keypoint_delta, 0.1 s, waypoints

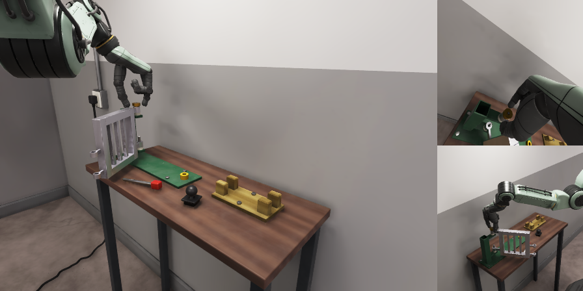R -257 128 816, 0 100 1, 81 0 59, 21, tips 19 28 149, 20 84 150, 8 53 90, -13 48 79. Camera 1043, 0 31 95, 100 -2 0

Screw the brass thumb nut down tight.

R502501500496499497503499503t500500500i500500500m500500500r500501499
